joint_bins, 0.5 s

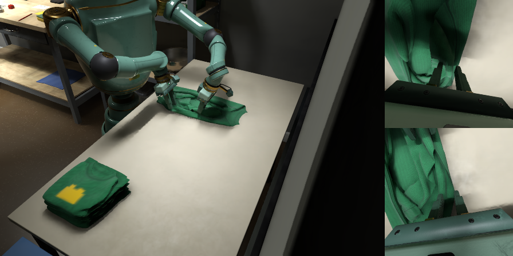R joints 87 3 -112 109 -152 87 69, 365 57 39, 29 11 -95, 36 -93 0, 26. L joints 70 24 -72 76 119 -118 109, 490 127 51, -28 -10 -96, 35 -94 0, 29. Torso joints 319. Base. Camera 1208 -591 763, -57 52 -63, 67 74 1

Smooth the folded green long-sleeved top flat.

120 138 130 129 124 114 130 52 125 125 127 121 123 130 124 68 128 128 128 128
